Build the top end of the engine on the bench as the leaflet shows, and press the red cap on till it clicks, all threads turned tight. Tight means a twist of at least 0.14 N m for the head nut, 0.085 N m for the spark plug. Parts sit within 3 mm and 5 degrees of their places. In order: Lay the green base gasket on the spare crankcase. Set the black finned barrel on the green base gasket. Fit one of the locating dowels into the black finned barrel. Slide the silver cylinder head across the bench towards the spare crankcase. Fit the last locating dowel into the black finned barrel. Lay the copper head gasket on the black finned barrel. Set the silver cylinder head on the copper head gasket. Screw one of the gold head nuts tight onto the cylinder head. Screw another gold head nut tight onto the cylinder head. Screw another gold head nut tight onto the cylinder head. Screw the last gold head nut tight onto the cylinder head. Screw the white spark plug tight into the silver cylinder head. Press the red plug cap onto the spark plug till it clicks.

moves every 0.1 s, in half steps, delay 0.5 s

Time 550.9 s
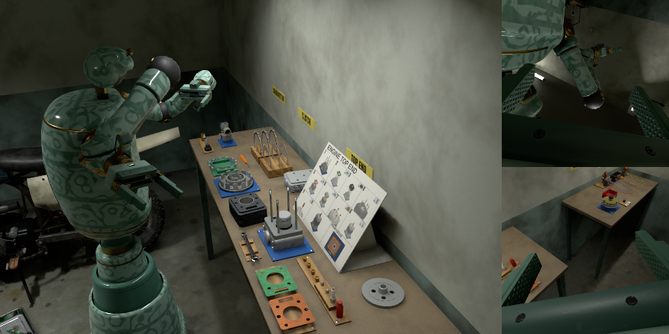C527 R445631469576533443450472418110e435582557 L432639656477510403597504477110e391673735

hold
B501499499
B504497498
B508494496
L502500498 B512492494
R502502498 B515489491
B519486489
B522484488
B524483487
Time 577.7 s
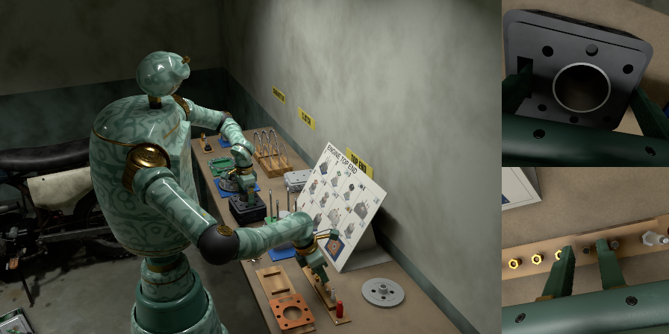C527 R541735522536593511528500404026e472662467 L481732632498600501465498594106e460674700

L520430469498556498500
L517442474500554498500
L516448476500554498500
L514452477498554498500
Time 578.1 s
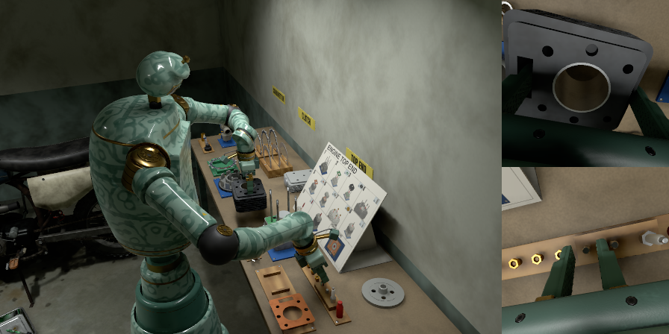C527 R541735522536593511528500404026e472662467 L485714627498600502488498599106e471665696

L514456477498554498500
L514458477500554500500
L514460477500554500500
L514462479498552500500
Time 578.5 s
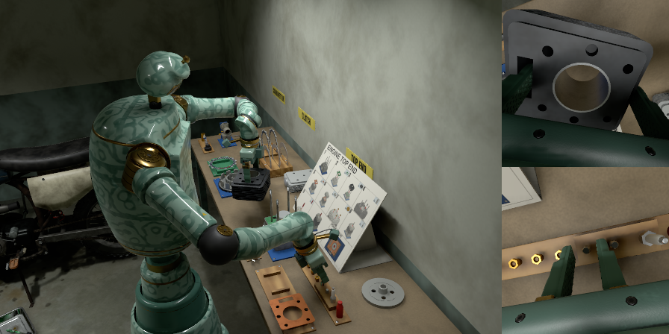C527 R541735522536593511528500404026e472662467 L490700620499600502530498595106e480654690

L512464479498552500500
L514466477498554498500
L513468475500554500500
L515470475500554500500
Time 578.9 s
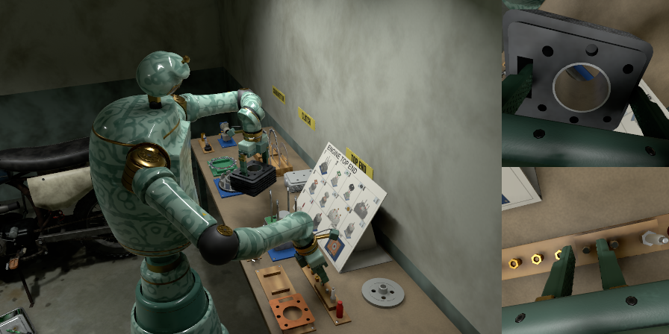C527 R541735522536593511528500404026e472662467 L493692615500600502567499574106e485646685

L515472475500554500500
L516474476500552500500e511486475
L517476474498552500500e510486478
L517480472498554502500e509478474
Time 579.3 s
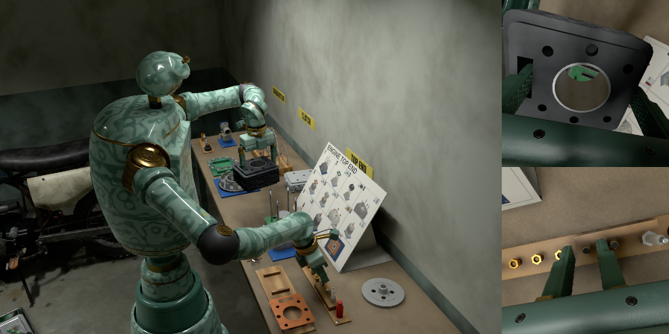C527 R541735522536593511528500404026e472662467 L497686610501600500592499540106e488639681

R498498500 L518482470500554500500e510472467
L517484470502554500500
L518488470502554500500
L520490469500554500500
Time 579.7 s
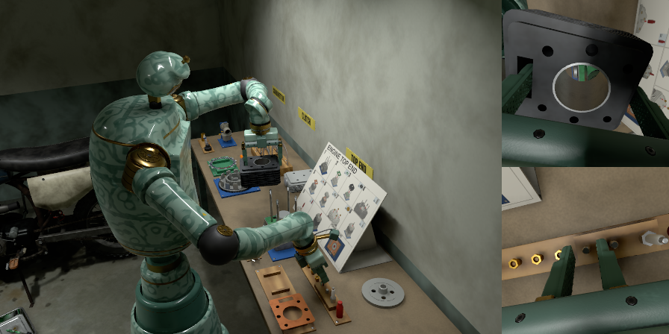C527 R541735522536593511528500404026e472662467 L501681605501600500600499498106e491634676

L520490469500554500500
L520492469502554502500
L520492467502554500500
L520492467500554500500
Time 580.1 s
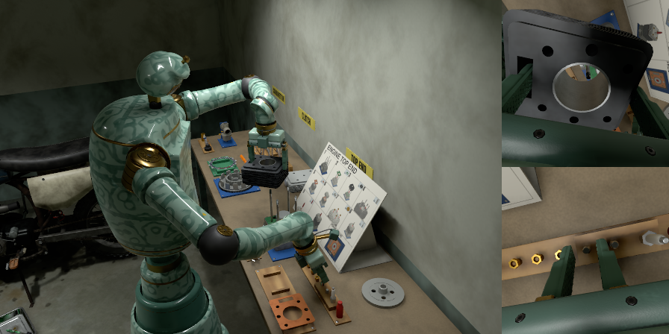C527 R541735522536593511528500404026e472662467 L505680598501600500590499457106e493629669

L517490472502548500500
L514490479502540500500
L508490488502522500500
L499490496500506500500
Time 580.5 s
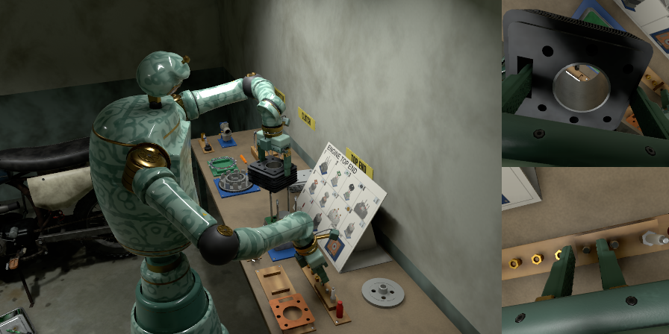C527 R541735522536593511528500404026e472662467 L510680592500600499564500423106e495626662

hold
L496490501502500500500
hold
L498492500
